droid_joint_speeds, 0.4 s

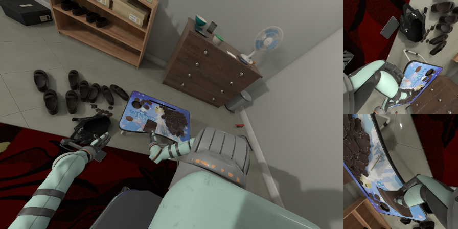R joints 0 47 -36 93 -24 -76 -31, 317 -489 360, 70 -72 3, -3 -7 -100, 0, tips 13 35 104, 16 44 105, 4 43 105. L joints 59 -3 -53 56 72 -35 141, 470 -258 439, 11 -99 4, 7 5 100, 34, tips 13 -16 104, 18 -62 105, 4 -63 105. Torso joints 14. Camera 285 -77 1065, 1 -68 -73, -76 -48 44

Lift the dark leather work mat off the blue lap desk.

[-0.04, 0.30, -0.24, 0.18, -0.51, 0.20, 0.07, 1.00, 0.000, 0.000, 0.000, 0.000, 0.000, 0.000, 0.000, 0.000, 0.000, 0.08, 0.05, -0.14, -0.07, 0.37, 0.14, -0.17, 0.58, 0.000, 0.000, 0.000, 0.000, 0.000, 0.000, 0.000, 0.000, 0.000, 0.001]
